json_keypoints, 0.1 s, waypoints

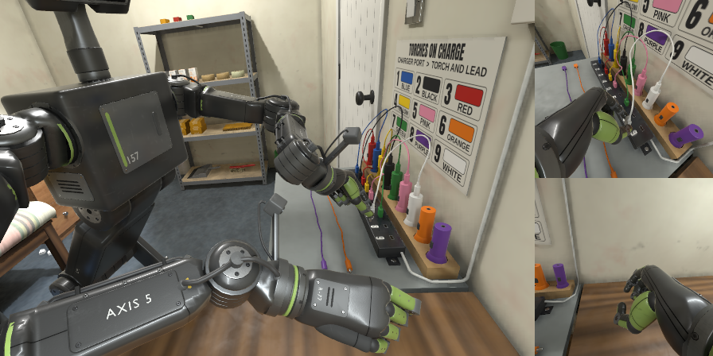R 606 -175 900, 43 48 -76, 90 -26 34, 11, tips 17 28 107, 18 65 108, 6 43 74, -10 40 66, -21 39 60. L 587 73 898, 63 -4 -78, 5 -99 9, 4, tips 13 -34 124, 15 -61 126, 7 -45 63, -10 -43 57, -22 -41 51. Base. Camera 571 -453 1241, -34 83 -44, 94 32 -11
{"right": {"points": [555.0, -233.1, 991.4, 592.5, -171.3, 894.4, 620.3, -179.3, 904.9], "thumb": [17.4, 28.4, 106.8], "index": [17.9, 64.9, 107.9], "middle": [6.3, 43.5, 73.7], "ring": [-10.2, 40.1, 66.0], "little": [-21.5, 39.0, 59.7]}, "left": {"points": [511.0, 78.0, 990.9, 587.1, 61.5, 898.8, 585.9, 85.3, 896.7], "thumb": [13.2, -33.8, 124.0], "index": [15.4, -60.5, 126.0], "middle": [6.6, -45.0, 63.2], "ring": [-10.4, -42.6, 56.5], "little": [-21.9, -41.3, 51.4]}, "base": [0.0, 0.0, 0.000]}

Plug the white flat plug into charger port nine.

{"right": {"points": [566.4, -245.3, 991.1, 592.7, -192.1, 885.6, 622.3, -195.6, 895.9], "thumb": [17.3, 28.4, 106.8], "index": [17.9, 64.8, 107.9], "middle": [5.8, 44.2, 73.2], "ring": [-10.3, 40.2, 64.5], "little": [-20.8, 39.1, 58.2]}, "left": {"points": [533.2, 57.7, 970.6, 618.2, 54.0, 885.4, 614.0, 73.4, 882.7], "thumb": [16.2, -51.9, 118.0], "index": [18.4, -42.5, 119.1], "middle": [6.5, -45.0, 63.8], "ring": [-10.7, -43.0, 56.9], "little": [-21.5, -41.3, 51.4]}, "base": [-0.1, -0.2, -0.001]}
